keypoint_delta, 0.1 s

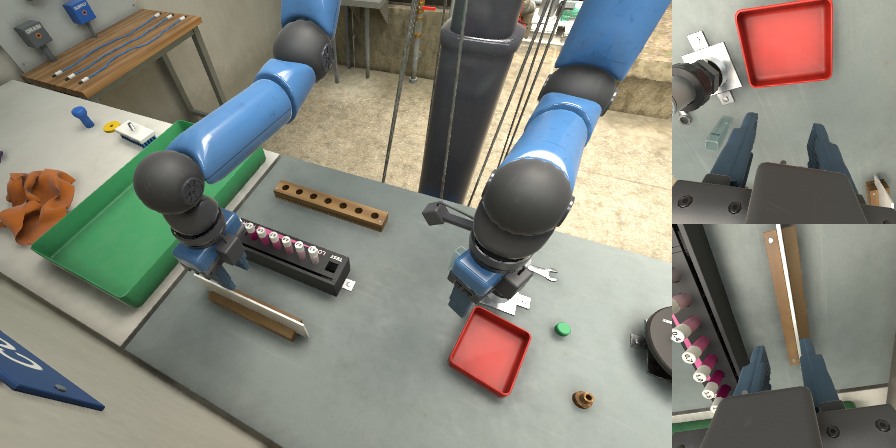R -221 489 279, 0 100 1, -44 1 -90, 31. L 165 484 219, 0 100 0, -80 0 -60, 50. Base. Camera 624, -7 79 60, 100 9 0

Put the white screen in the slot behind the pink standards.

R503500485501501499501500499 L500500500 B500500500
